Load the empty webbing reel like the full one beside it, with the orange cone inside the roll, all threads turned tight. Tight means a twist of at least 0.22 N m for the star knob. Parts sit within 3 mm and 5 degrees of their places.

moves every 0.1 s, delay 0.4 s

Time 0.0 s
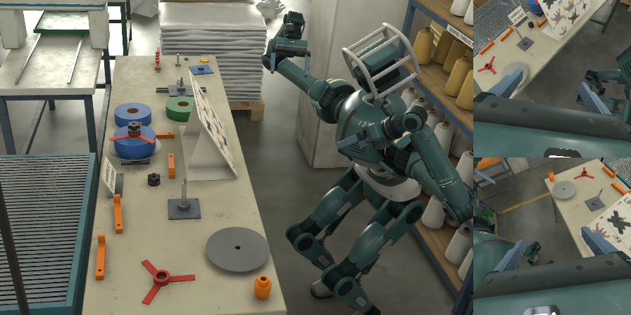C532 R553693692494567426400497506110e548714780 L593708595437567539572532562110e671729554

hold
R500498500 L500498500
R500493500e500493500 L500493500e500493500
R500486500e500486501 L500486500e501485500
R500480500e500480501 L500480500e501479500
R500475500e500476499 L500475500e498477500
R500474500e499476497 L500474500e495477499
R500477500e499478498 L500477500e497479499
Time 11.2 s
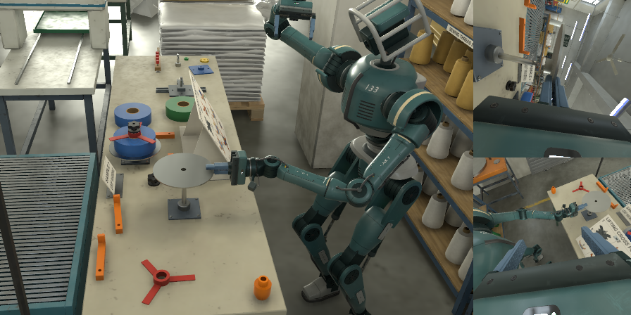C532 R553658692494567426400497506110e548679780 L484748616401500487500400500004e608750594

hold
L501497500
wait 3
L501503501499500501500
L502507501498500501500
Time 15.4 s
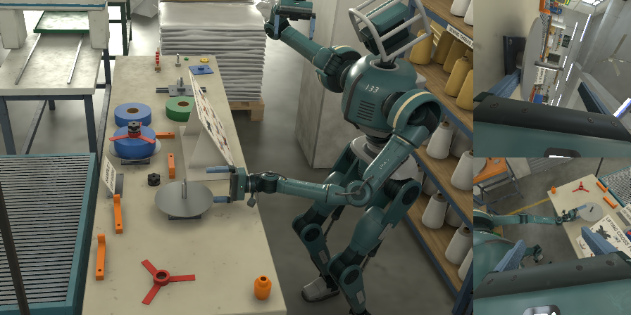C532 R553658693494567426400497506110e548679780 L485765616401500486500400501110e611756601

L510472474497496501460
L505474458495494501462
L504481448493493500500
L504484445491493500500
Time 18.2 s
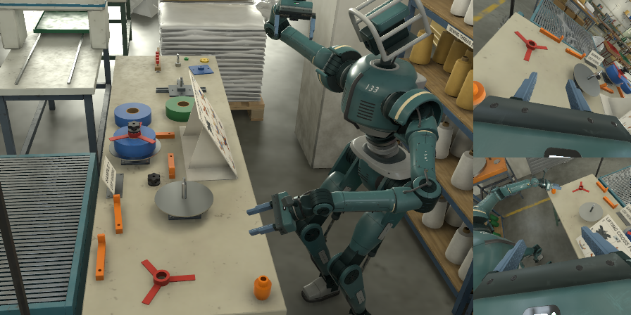C532 R553658693494567426400497506110e548679780 L519752548412548502486470594058e642721556

L522511476496485489500e497495499
L516507484498489493500
L510505491499493496500
L506503495499496497500
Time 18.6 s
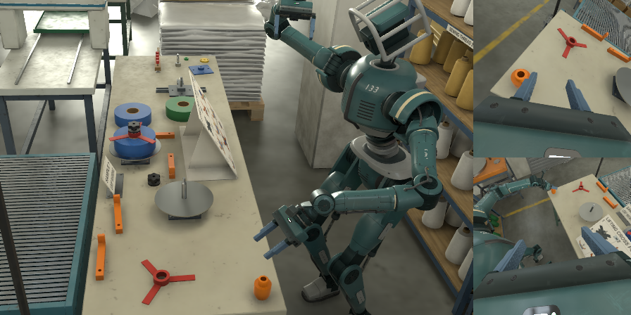C532 R553658693494567426400497506110e548679780 L527760534426563476459487590058e643719556

L502501498500498498500
hold
L500500500
hold
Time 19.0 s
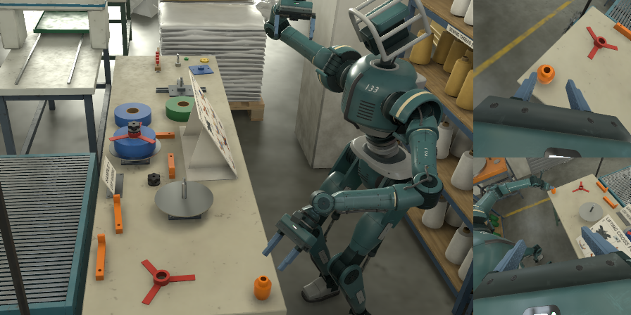C532 R553658693494567426400497506110e548679780 L536764524442570458441498580058e642718556

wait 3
L500501500
hold
L499501500
hold
hold
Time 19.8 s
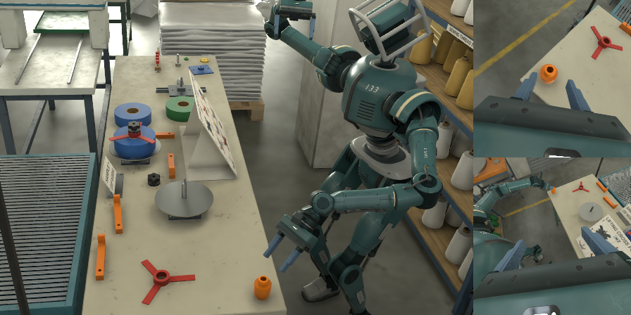C532 R553658693494567426400497506110e548679780 L536765523444571457439500579058e642718556

L496506496500500500490
L491512491
L487519487
L486521484
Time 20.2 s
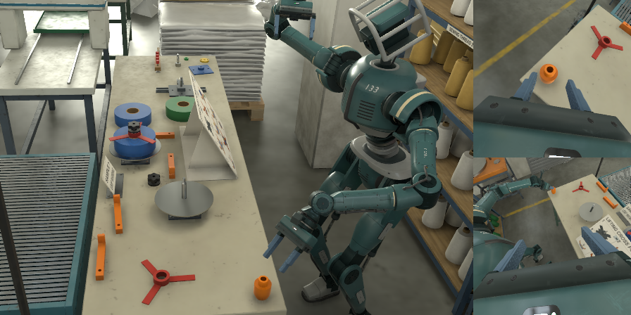C532 R553658693494567426400497506110e548679780 L536765523444571457439500579058e641718556

L488518487
L492512491499499500500
L496506495
L498502498
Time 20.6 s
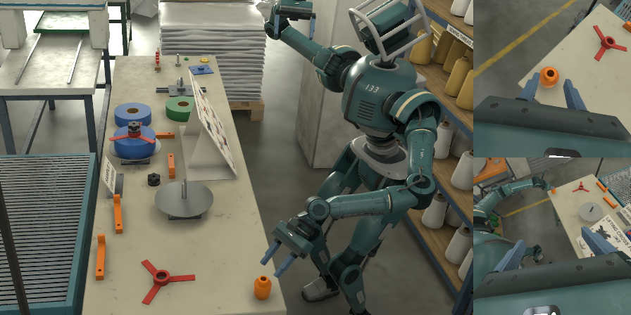C532 R553658693494567426400497506110e548679780 L534768521444571457439500579048e637720557

hold
L500500500
hold
hold
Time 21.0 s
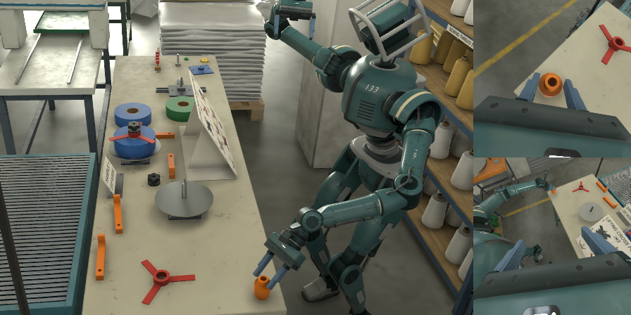C532 R553658693494567426400497506110e548679780 L529775516444571456439500579048e631723560

L500500500500500500472
hold
hold
hold
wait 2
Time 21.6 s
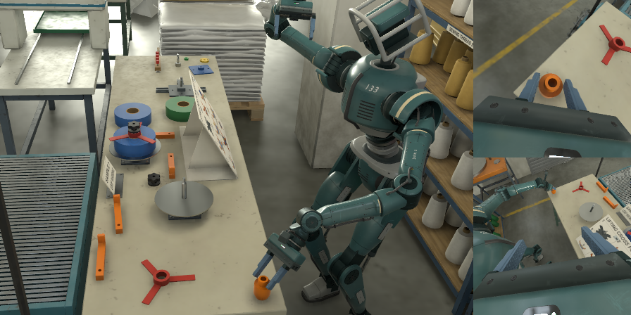C532 R553658693494567426400497506110e548679780 L529775516444571456439500579043e631723560

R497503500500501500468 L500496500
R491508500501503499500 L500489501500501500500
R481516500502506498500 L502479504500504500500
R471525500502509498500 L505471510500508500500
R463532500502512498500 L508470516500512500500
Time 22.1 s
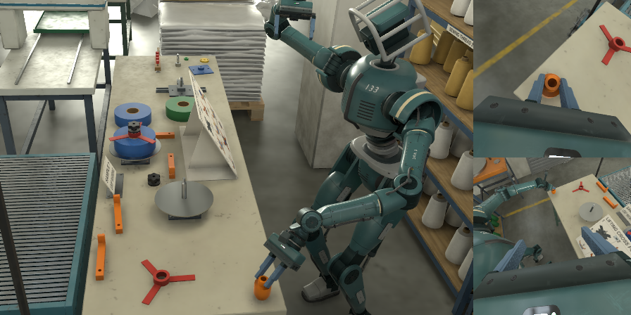C532 R553658693494567426400497506110e548679780 L529775516444570456439500579029e631723560

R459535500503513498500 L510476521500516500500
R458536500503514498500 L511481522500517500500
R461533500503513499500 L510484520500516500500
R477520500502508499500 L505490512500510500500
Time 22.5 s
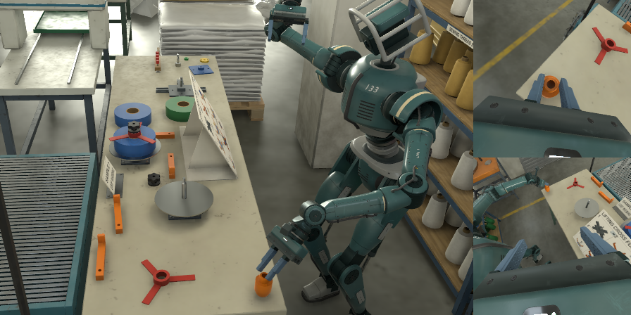C532 R545665693489569428401499514102e549683782 L530768518442571460443500582030e634720558

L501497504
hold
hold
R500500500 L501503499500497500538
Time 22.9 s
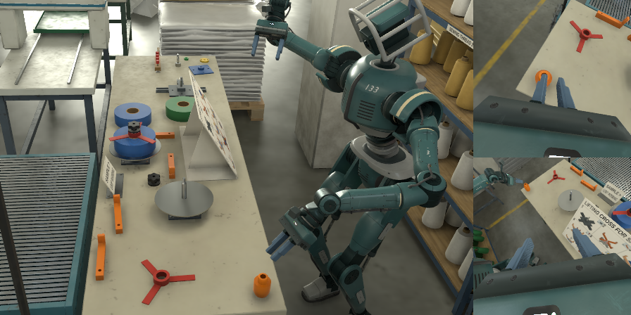C532 R528680693478572435406501533078e550689786 L534759526434571474464501593020e644716555

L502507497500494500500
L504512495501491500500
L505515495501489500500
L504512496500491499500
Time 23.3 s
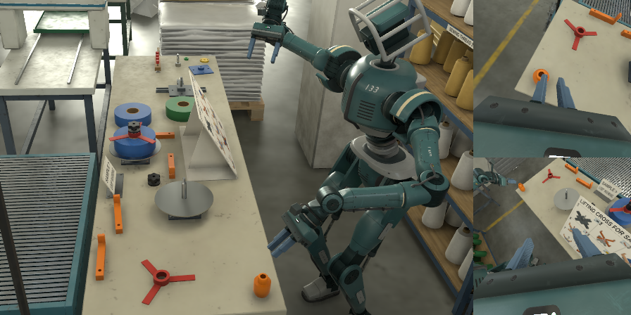C532 R526681693477573436407502536078e550689786 L535758527433571476467500594020e645715554

L502508497500494499500
L501504498
L501502499500499500500
L501501499500499500500
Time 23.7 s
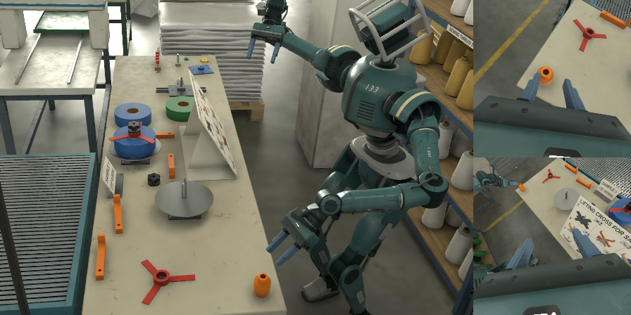C532 R526681693477573436407502536078e550689786 L536762526437571469455500590049e645717555

hold
hold
hold
L495506497500500500490
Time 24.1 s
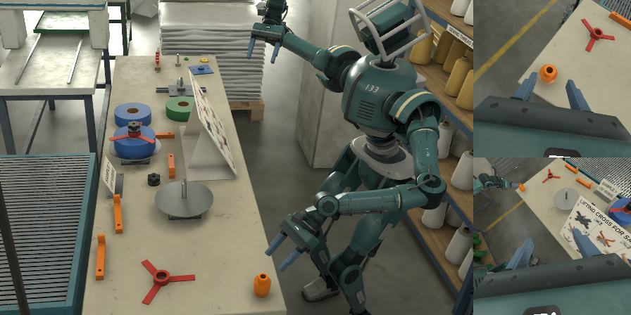C532 R526681693477573436407502536078e550689786 L537765525439571465451500587058e644718555

L490513492
L486519489
L485521487
L487519489
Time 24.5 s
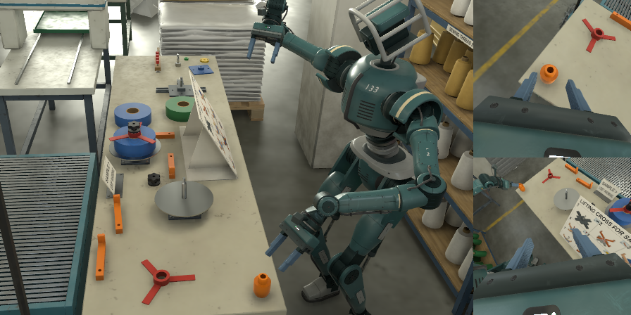C532 R526681693477573436407502536078e550689786 L537765524439571465450500587058e644718555

L491513492
L496506496
L499502498
hold
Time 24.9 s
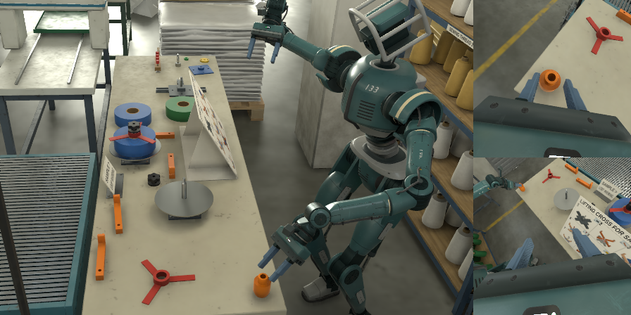C532 R526681693477573436407502536078e550689786 L531772521439571465450500587048e637721557

hold
L500500500500500500472
hold
hold
hold
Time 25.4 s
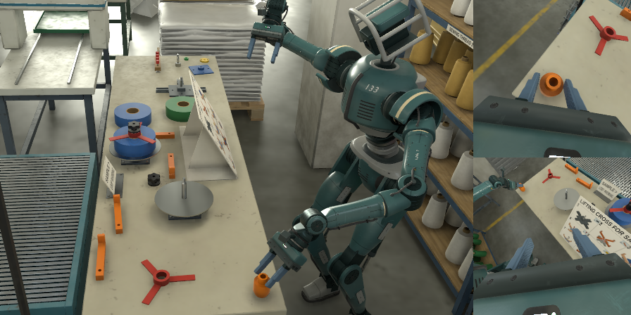C532 R526681693477573436407502536078e550689786 L529776518439571465450500587048e633723559

hold
hold
L500499500
L500492500
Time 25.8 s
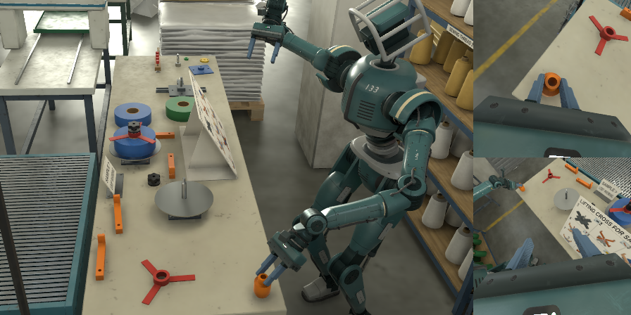C532 R526681693477573436407502536078e550689786 L529776518439571465450500587030e633723559

L500484502500501500500
L504474508500505500500
L508468515500509501500
L511468522500514501500
L513472526500517500500
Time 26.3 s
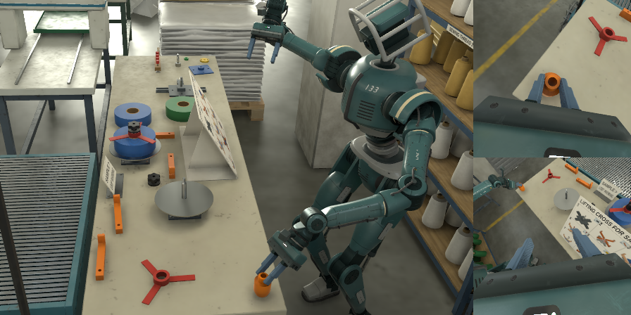C532 R526681693477573436407502536078e550689786 L529773518439571465450500587029e633722559

L514476527500517500500
L514477526500517500500
L512480523500515500500
L510484520500512500500
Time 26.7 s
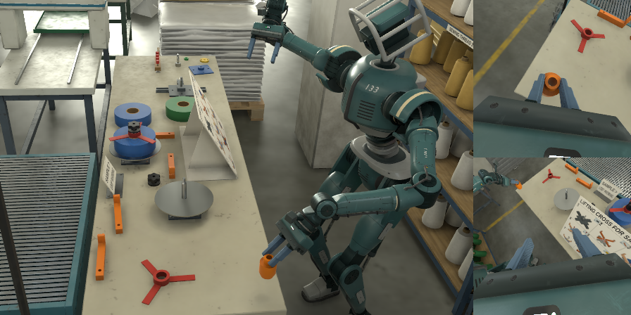C532 R526681693477573436407502536078e550689786 L533761526434571475464500593029e641718556

L507489515500509500500
L505492509500506500500
L502496504
L500498501500501500500
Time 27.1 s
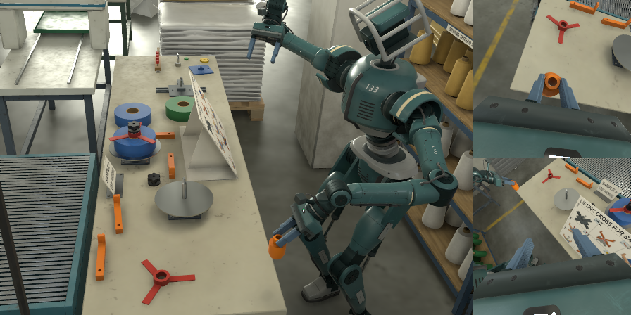C532 R526681693477573436407502536078e550689786 L538753535431571489484500599029e650714554

hold
L500500500
hold
B505497497
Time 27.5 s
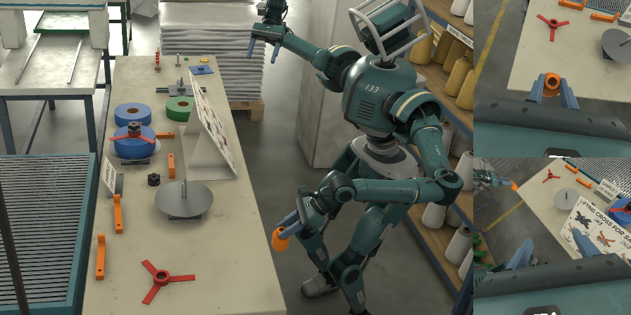C532 R526681693477573436407502536078e550689786 L540749539430571495493500600029e653712553

B513492491
B523486485
B532480479
B540475474
B546471470
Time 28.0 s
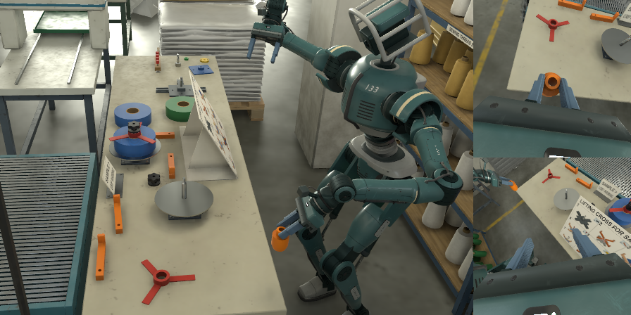C532 R526681694476573436407501536078e550689786 L540749539430571496494500600029e652712553

B550467467
B554465464
B556463462
B557463462
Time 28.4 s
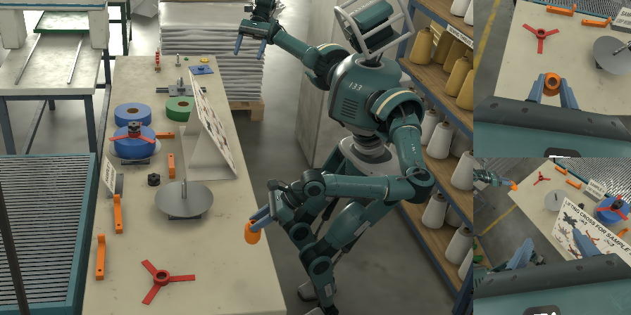C532 R514681701473573437409501540078e541689793 L521749546430571499499500600029e630712555

B555464464
B553466465
B548469468
B543472471
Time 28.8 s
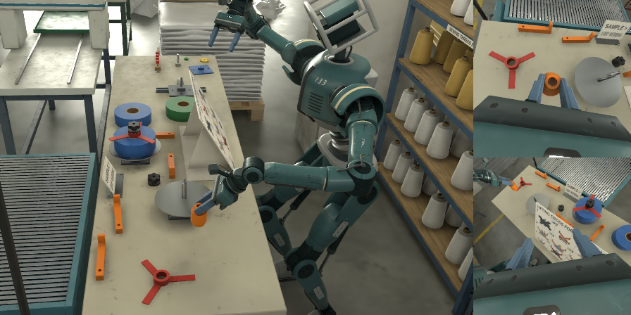C532 R490681717467573440413502549078e526689807 L481749563430571506509500600029e589712560

B536477476
B528482482
B519488488
B510494493
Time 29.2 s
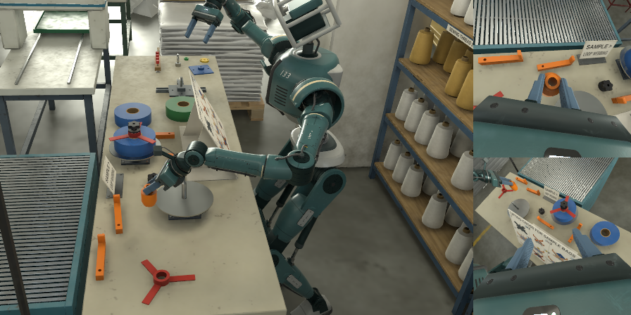C532 R464682740460573444420502559078e512689822 L436750587432572514521500598029e549712571

hold
hold
hold
hold
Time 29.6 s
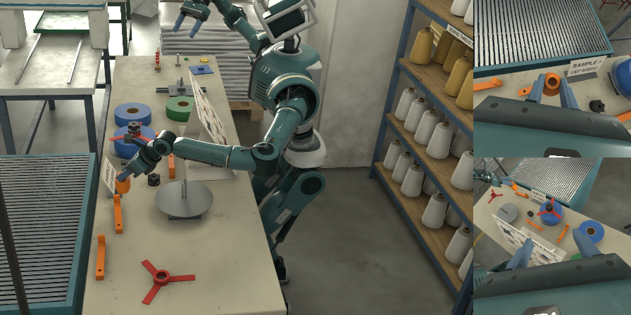C532 R453682752457573446423502564078e505689832 L417750601433572518526500597029e527712578

hold
hold
R499500500
R492503501500502500500
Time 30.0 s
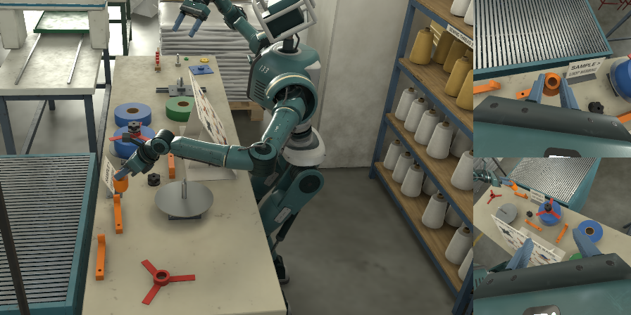C532 R452681753457573447423502564078e505689832 L415749602432571519527500596029e526712579

R484508502501504499500
R477521503501505498500
R473534504501506498500
R473544505501507499500
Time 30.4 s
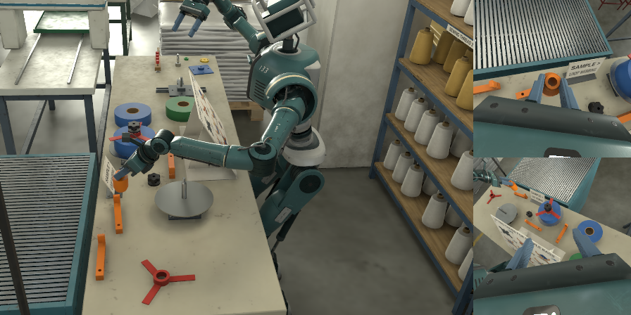C532 R452682753457573447424502565078e505689832 L415749602432571519527500596029e526712579

R475548504501506499500
R477550503501505499500
R479551503501505499500
R480551503501505500500
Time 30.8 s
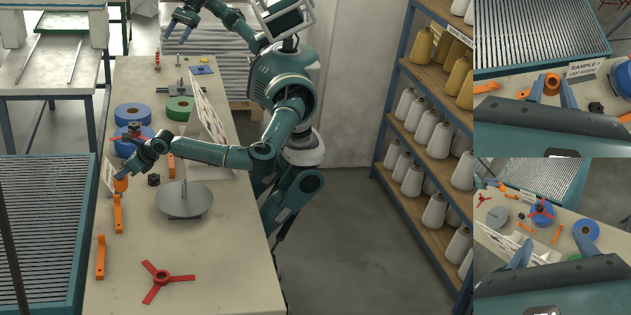C532 R441693755454575452429502571078e503692832 L415749602432571519527500596029e526712579

R480551503501505500500
R480551503501505499500e496508498
R481551502501505499500
R481551502501505499500
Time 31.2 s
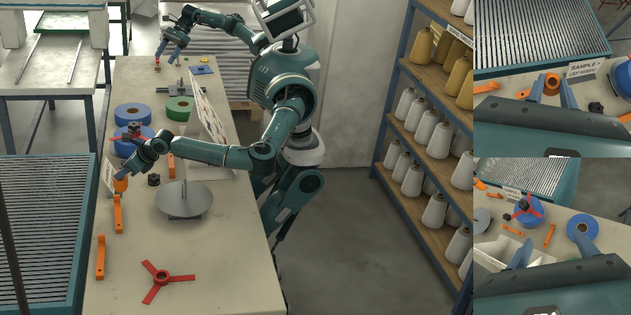C532 R432715757452576457435502576078e505697833 L415749602432571519527500596029e526712579

R481552503501505499500
R481551503501505500500
R481549503501505500500
R483544502501504499500
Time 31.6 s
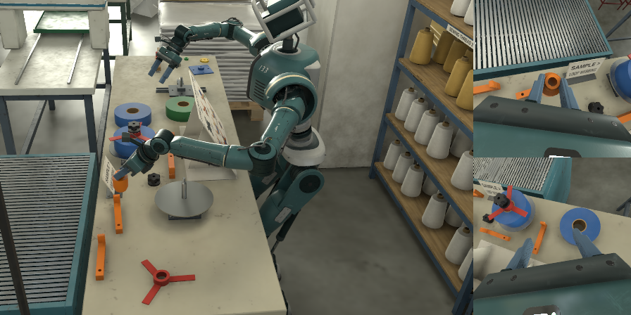C532 R423737758450578462441501581078e504702832 L415749602432571519527500596029e526712579

R486536501501504499500
R491525501
R495515501e496501497
R497508501500501500500e497499498
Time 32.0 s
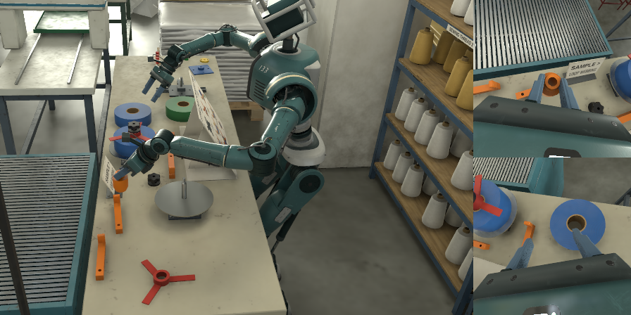C532 R416757760448579467446500584078e499708829 L415749602432571519527500596029e526712579

R498503501
hold
R500500500
hold
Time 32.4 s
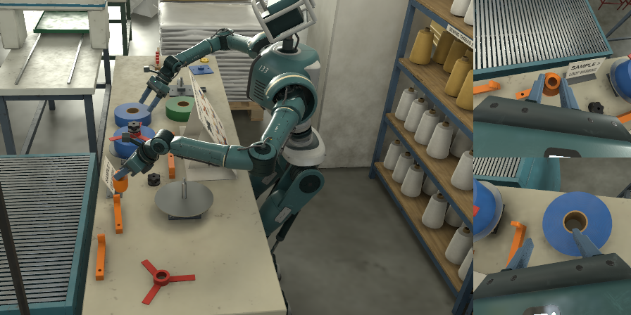C532 R412769760448580469449500586078e496712826 L415749602432571519527500596029e526712579

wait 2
R497504499500500500496
R493509497
R489515494
R486518493
R486519494
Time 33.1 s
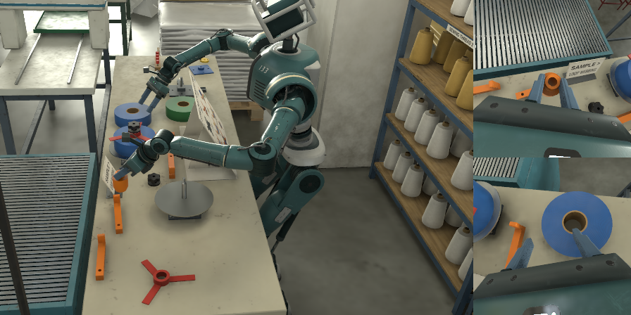C532 R411769761448580470450500587078e495712826 L415749602432571519527500596029e526712579

R487518494
R490514495
R493509497
R496504498
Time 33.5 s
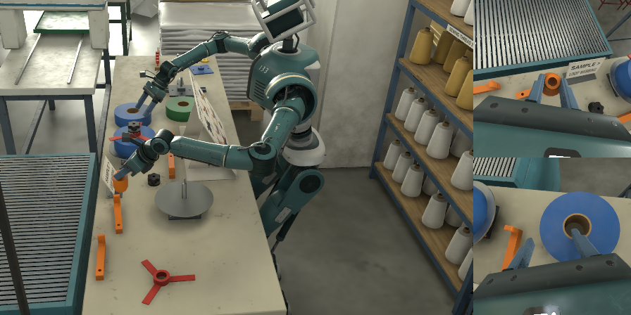C532 R408774759448580470450500586074e492715823 L415749602432571519527500596029e526712579

hold
hold
hold
R500500501500500500476
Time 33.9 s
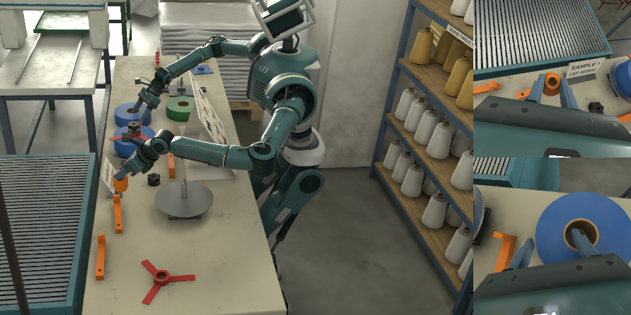C532 R403781757448580470450500586074e488718819 L415749602432571519527500596029e526712579

hold
hold
hold
hold
hold
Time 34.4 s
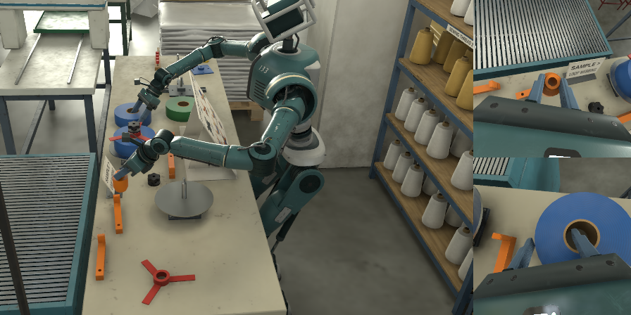C532 R402782757448580470450500586070e488718818 L415749602432571519527500596029e526712579

R500495500
R500488499
R499476495
R499466487500499501500
R500461478501498501500
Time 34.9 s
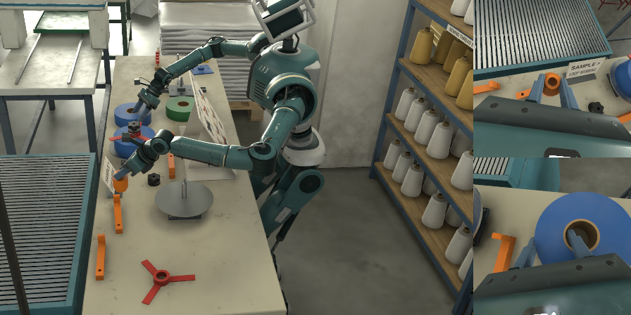C532 R402782757448580470450500586060e488718818 L415749602432571519527500596029e526712579

R500460468501497501500
R500462463500496501500e483486484
R500463461500496500500
R500463462501496501500
